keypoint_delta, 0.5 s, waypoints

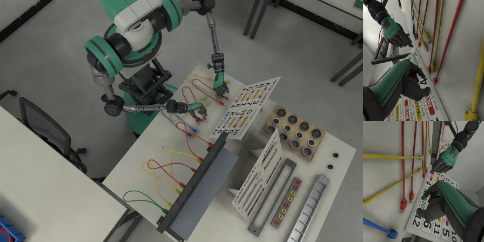R 124 1260 510, 64 59 -50, 63 -1 78, 16, tips 15 25 125, 15 68 125, 6 44 74, -10 40 66, -21 39 59. L 267 1266 666, 65 58 -49, 61 -1 79, 15, tips 15 -26 124, 15 -68 125, 6 -43 74, -10 -40 66, -21 -39 59. Base. Camera 1310, 0 93 36, 100 0 0

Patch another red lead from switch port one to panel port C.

R500500500498500496503500503t500500500i500500500m500500499r500501500l501500500 L509533492497499493502499501t500500500i500500500m500500500r500500499l500500500 B500500500
